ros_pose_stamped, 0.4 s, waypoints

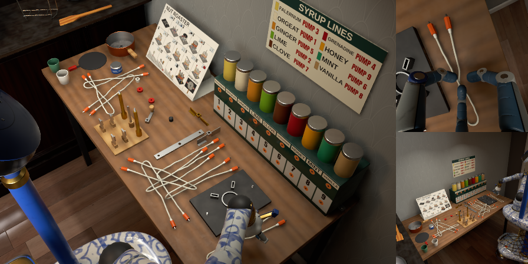R 501 -115 66, 31 -5 -95, -77 -60 -22, 21, tips 0 -18 132, 16 9 133, -16 9 133. Base. Camera -20 -502 1324, 38 53 -76, 81 -59 0
pose: {position: {x: 0.5010, y: -0.1151, z: 0.0663}, orientation: {x: -0.881, y: 0.445, z: -0.150, w: 0.049}}
gripper: {position: 0.0208}
thumb: {thumb_x: 0.0000, thumb_y: -0.0184, thumb_z: 0.1322}
index: {index_x: 0.0159, index_y: 0.0092, index_z: 0.1329}
middle: {middle_x: -0.0160, middle_y: 0.0091, middle_z: 0.1326}
base: {forward: 0.0000, left: 0.0000, turn_left: 0.000}

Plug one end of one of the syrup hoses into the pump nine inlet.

pose: {position: {x: 0.5712, y: -0.1217, z: 0.0623}, orientation: {x: -0.741, y: 0.625, z: -0.210, w: 0.123}}
gripper: {position: 0.0212}
thumb: {thumb_x: 0.0000, thumb_y: -0.0190, thumb_z: 0.1327}
index: {index_x: 0.0160, index_y: 0.0094, index_z: 0.1331}
middle: {middle_x: -0.0165, middle_y: 0.0094, middle_z: 0.1325}
